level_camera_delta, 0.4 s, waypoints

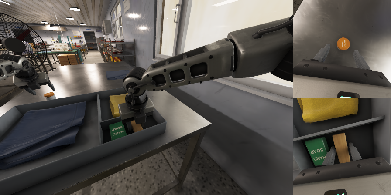R -43 298 286, -9 98 19, 91 0 41, 43. L -597 249 510, -31 83 47, 82 -1 57, 75. Base. Head 10 30. Camera 326, 0 50 87, 100 0 0

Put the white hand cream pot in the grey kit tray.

R500486500500500500505
